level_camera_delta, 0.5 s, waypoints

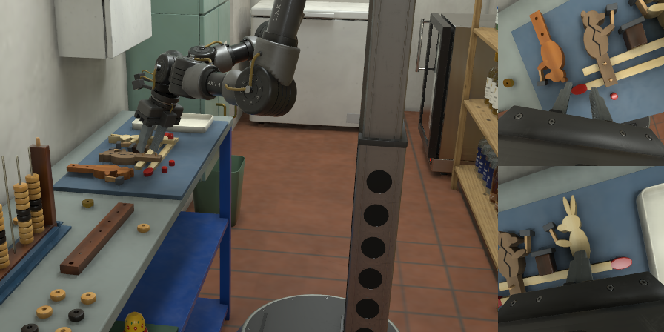R -277 558 1752, -38 92 5, 15 1 99, 0. L -245 526 1533, -34 94 5, 65 19 73, 34. Base. Camera 606, 0 35 94, 100 -1 0

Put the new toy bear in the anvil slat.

R498513501500500499500 L451503494475573500503 B500500500
